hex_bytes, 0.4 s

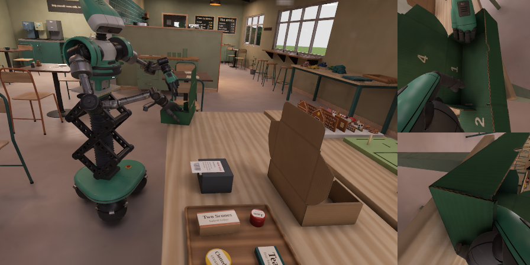R -96 486 1317, 69 68 -24, 9 24 97, 4, tips 16 42 123, 20 62 124, 5 60 124, -12 57 121, -28 61 109. L -162 385 1603, 23 96 18, -44 -6 90, 96, tips 15 11 123, 24 -103 125, 6 -106 126, -10 -40 66, -21 -39 60. Base. Camera 1315, 2 39 92, 100 -5 0

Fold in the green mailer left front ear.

800800800800800800FFF800800800800800800800800800800800800800800800A0CB978E8776AA27CB0008008008007FE7EC7F9800800800800800800800800800800800800
